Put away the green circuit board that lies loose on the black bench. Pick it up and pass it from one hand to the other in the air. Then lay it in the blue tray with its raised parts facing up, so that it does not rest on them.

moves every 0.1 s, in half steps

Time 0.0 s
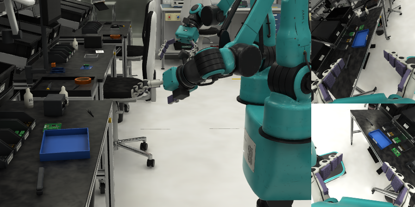C517 R516591705456566439417495556116e590491674 L497592571442552562581530550116e593490570

R502498498 L502498498
R498500500502498502500
R490504499504494503500
R472512498509486505500
R454522497517478509500
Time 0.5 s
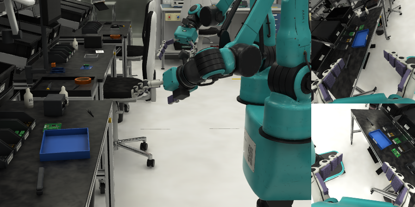C517 R515592705457567439416493553116e589491675 L497592571442553562581530550116e593490570

R436530496522470513500
R424536495526466516500
R414538493528464518500
R410538493530462519500
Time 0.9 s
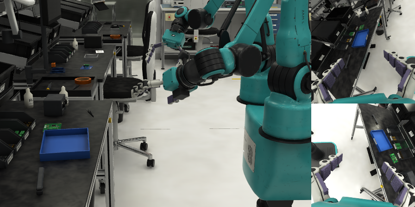C517 R503598705462571441408480535116e582493681 L497592571442553562581530550116e593490570

R408538494530462519500
R406540496530462517497
R404540496530462517500
R402540495530462519500
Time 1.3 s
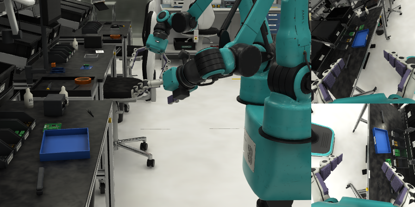C517 R487605704468577445406468510114e571497685 L497592571442553562581530550116e593490570

R402538493530462519500
R402538493530462519500
R402538495530462519500
R400540495530464519500
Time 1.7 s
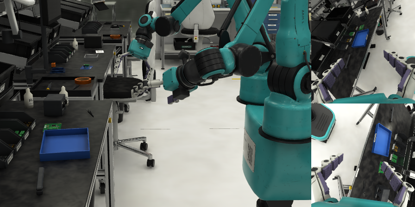C517 R470612703472583452410459483113e560502688 L497592571442553562581530550116e593490570

R402540495530464519500
R402540495530462519500
R402538495530462519500
R404538494530462519500
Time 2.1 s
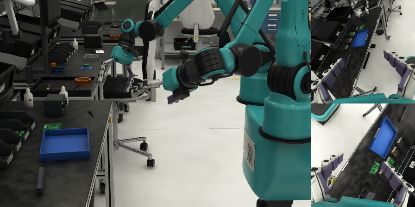C517 R454619703473587460421456457113e549509689 L497592571442553562581530550116e593490570

R406538494530462519500
R408538496530462519500
R408538496530462519500
R410540494530462519500 L502496500
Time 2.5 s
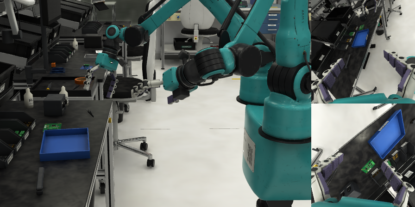C517 R438626702472591468438458434113e539517688 L497592571442553562581530550116e593490570

R414540495530462519500
R416540495530462519500
R420538496530462519500
R424540497530462519500
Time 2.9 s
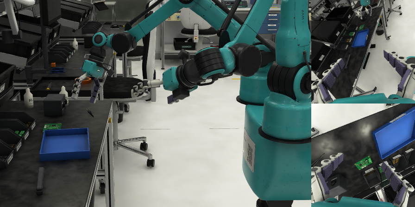C517 R424633701470592477458465416113e530525686 L497592571442553562581530550116e593490571

R428540497528462518500
R432540496528462518500
R436540496530464519500
R440540495530462519500
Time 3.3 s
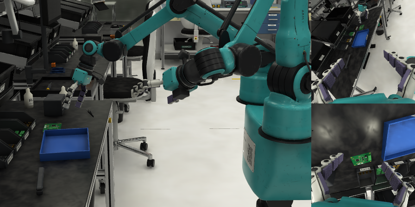C517 R412640701465592484481476405113e523534685 L497592571442553562581530550116e593490571

R446540496530462519500
R452540497530462519500
R458540498528464516500
R462538496524468516500
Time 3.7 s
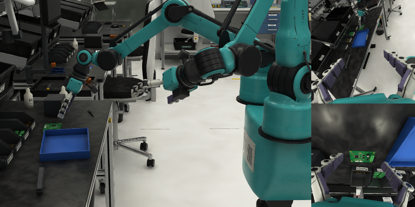C517 R403648700459591491504492400113e519542683 L497592571442553562581530550116e593490571

R472532498519478511500
R482524497511488508500
hold
R496504497
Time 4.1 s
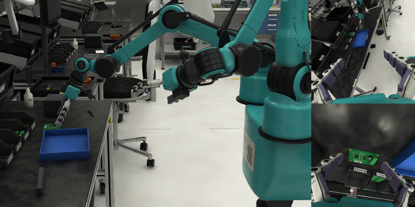C517 R399653700455589494514500401113e517546683 L496592571442553562581530550116e593490571

hold
hold
R502496500
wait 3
R502494500
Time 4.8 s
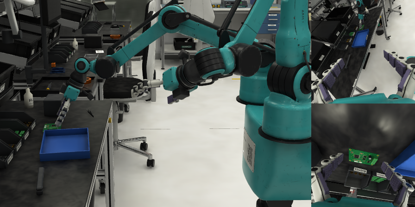C517 R399653700455589494514500401113e517547683 L497592571442553562581530550116e593490571

R504492499
hold
hold
R502496500
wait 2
R500498500
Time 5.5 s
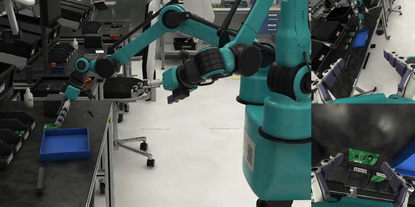C517 R399653700455589494514500401113e517546683 L497592571442553562581530550116e593490571

R498502500
R496506499
R494508499498500500500
R494508499
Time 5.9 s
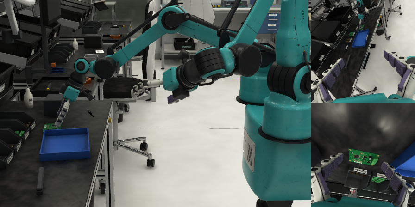C517 R398654700455589494514500401113e516548683 L497592571442553562581530550116e593490571

R494508501
R496508499
R496508499
R496508499
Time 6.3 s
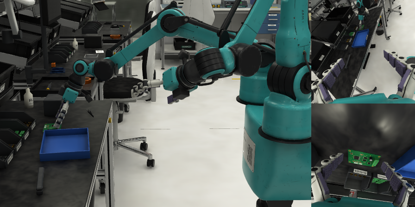C517 R397656700455589493514499401113e515550683 L497592571442553562581530550116e593490571

R494508499
R494508499
R494508497
R496508497
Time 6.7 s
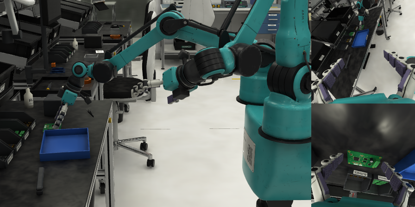C517 R396658700455589493514499401113e515553683 L497592571442553562581530550116e593490571

R498508498
R500506500
R502504500
R502504500
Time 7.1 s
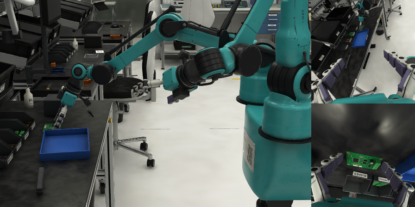C517 R396659700455589493514499401113e514554683 L497592571442553562581530550116e593490571

R502504500
R502496500
hold
hold
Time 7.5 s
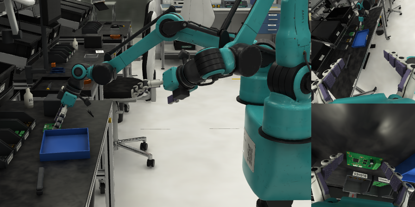C517 R396659700455589493514500401113e514554683 L497592571442553562581530550116e593490571

hold
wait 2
R504492501
R506490501500500500472
R506488499
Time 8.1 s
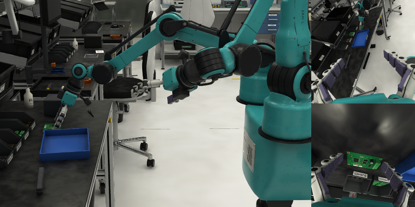C517 R396659700455589493514500401113e514554683 L496592571442553562581530550116e593490571

hold
R502494498
hold
hold
hold
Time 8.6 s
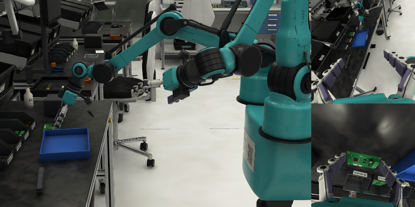C517 R396658700455589494514500401098e515553683 L497592571442552562581530550116e593490571

hold
R500494500 L491500507498502500500
R500486498500498500500 L477504517494506499500
R503468492500490500500 L451510531490514497500
R509448483502482502500 L426514546487520494500
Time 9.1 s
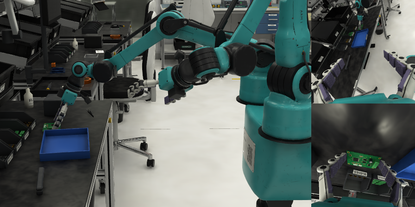C517 R396656699455589493516500401098e515552683 L493593574444555563583530547116e591490570

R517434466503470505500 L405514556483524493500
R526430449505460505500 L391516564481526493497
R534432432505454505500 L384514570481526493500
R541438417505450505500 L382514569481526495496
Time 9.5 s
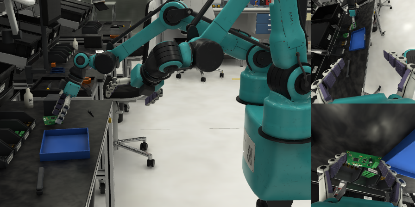C517 R399646692455588486535503406098e518542681 L476596584456563564590531531113e579493567

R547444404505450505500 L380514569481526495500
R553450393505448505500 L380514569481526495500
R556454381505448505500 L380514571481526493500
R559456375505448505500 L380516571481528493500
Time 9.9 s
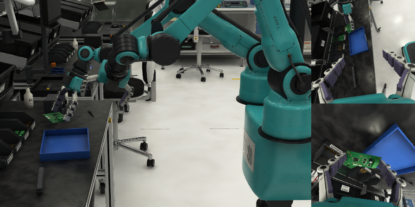C517 R407638676458588477560508420098e523531676 L456599595468572562595530514112e562498569

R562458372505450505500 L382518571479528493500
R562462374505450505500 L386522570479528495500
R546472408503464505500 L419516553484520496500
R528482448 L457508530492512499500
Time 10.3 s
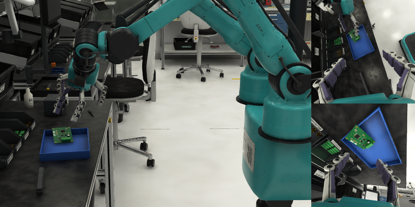C517 R416632656463588470579512439085e528523669 L438603606481579558597526496112e546508573

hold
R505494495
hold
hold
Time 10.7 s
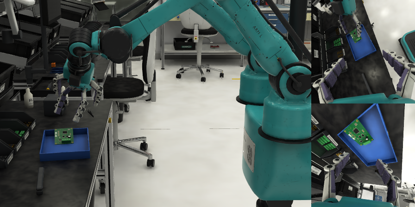C517 R418632653463587468580513442085e529522668 L436603608482580557596526493112e544509573

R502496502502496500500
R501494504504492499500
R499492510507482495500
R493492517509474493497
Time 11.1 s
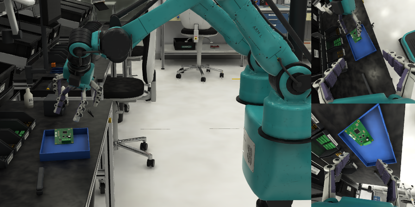C517 R417631654465588468583513446085e529522668 L436603608482580557596526494112e544509573

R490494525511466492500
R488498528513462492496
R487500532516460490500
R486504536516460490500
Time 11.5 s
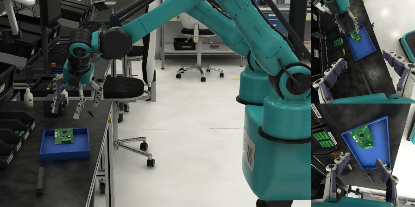C517 R415631658476592469593512464081e525527670 L436603608482580557596526494112e544509573

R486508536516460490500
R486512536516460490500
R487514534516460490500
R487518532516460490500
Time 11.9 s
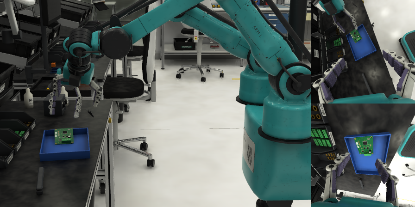C517 R413633665489596473599508488081e519537671 L436603608482580557596526494112e544509573

R490522529516458490500
R490526525516460490500
R493528517515462492500
R496528512513468494500
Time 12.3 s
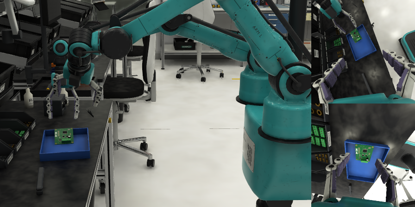C517 R411638669500598480599502511081e514549672 L436603608482580557596526494112e544509573

R499524506
R502518502504490499500
hold
hold
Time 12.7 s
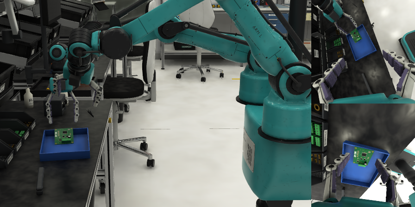C517 R410642670503599484598500520081e512554671 L436603608482580557596526494112e544509573

hold
hold
R500498500
R500502500500500498500
R500506500
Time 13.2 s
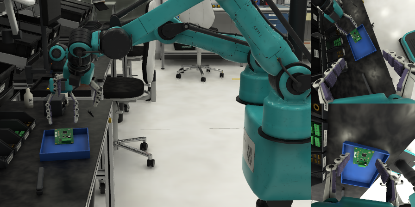C517 R410642670503599484598500520081e512555671 L436603608482580557596526494112e544509573

R500510500
R502512500500500498500
R502510500
R502510498
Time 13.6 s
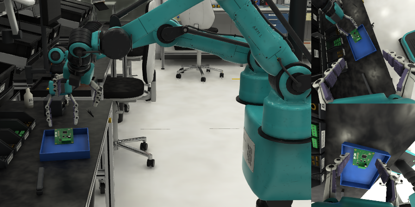C517 R410645670505599484598499520081e511558671 L436603608482580557596526494112e544509573

R502510498
R503510496
R503510496
R503510496
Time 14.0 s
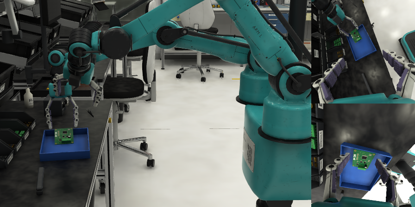C517 R410647670505599484598499520081e511559671 L436603608482580557596526494112e544509573

R504510499
R504508499
R502508498
R503508496
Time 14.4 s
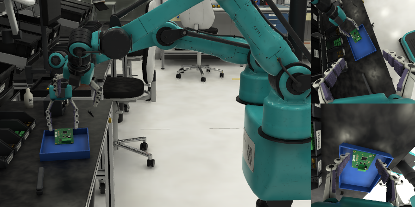C517 R410649669505599484598499520081e511560671 L436603608482580557596526494112e544509573

R503510496
R503508496
hold
hold
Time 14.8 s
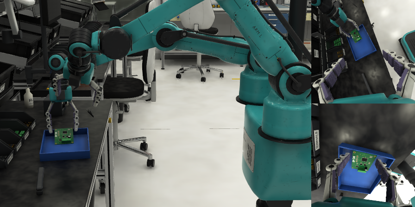C517 R410651669505599484598499520081e510561671 L436603608482580557596526494112e544509573

hold
R504496501500500500474
hold
hold
hold
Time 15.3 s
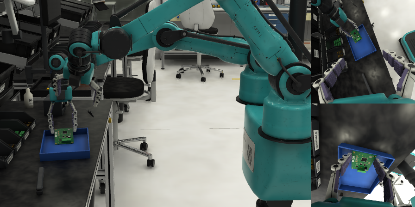C517 R410651669505599484598499520069e510561671 L436603608482580557596526494112e544509573

hold
hold
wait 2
R502492498 L499498508498500500495
R502486498 L491500517496498497485
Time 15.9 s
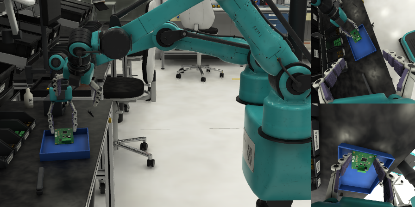C517 R410651669505599484598499520068e511561671 L436603608482580557596526494112e544509573

R502468498500502502500 L479498535494496497500
R503450494495504503500 L466496550491494495475
R508424485489506506500 L458492566489492494500
R514406474480510511500 L452492574487490494495
